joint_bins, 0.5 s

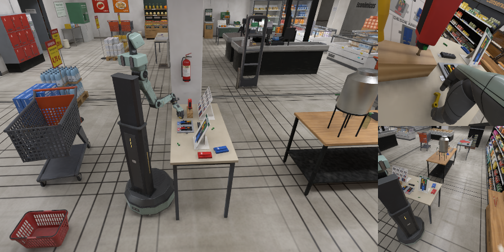R joints 1 20 67 -35 -99 107, 571 -133 887, 0 0 -100, -35 -94 0, 33, tips 19 21 149, 20 92 150, 8 53 90, -13 48 80. Torso joints 823. Base. Camera -1421 -1208 2133, 77 37 -52, 43 -90 0

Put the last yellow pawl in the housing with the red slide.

128 129 121 128 131 131 62 129 131 128 128 126 128 128 128 128 128 128 128 128 128 128 128
